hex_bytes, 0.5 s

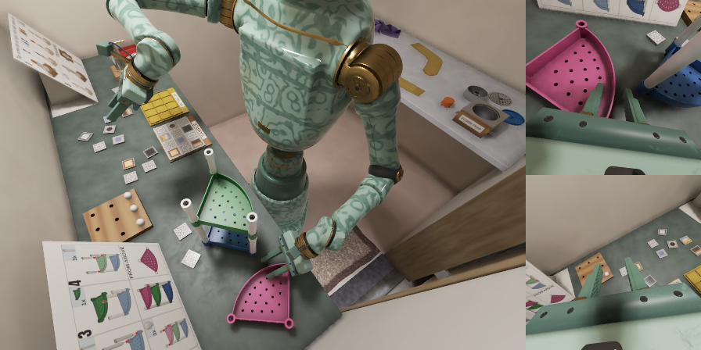R -384 432 492, -74 64 -20, -26 0 97, 40. L 36 719 163, -72 64 -25, -33 0 95, 36. Base. Camera 754, 2 83 56, 100 -3 0

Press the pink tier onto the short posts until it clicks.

800800800800800800A227FF80080F7F38057F6FFF800800800
